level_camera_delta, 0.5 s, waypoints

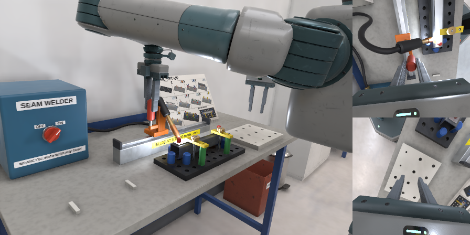R 406 286 1182, 0 100 0, -88 0 47, 44. L -82 243 941, 0 100 0, 70 0 -71, 30. Base. Camera 444, 2 28 96, 100 -6 0

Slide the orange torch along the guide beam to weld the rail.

R500500500 L505500505500500500471 B500500500
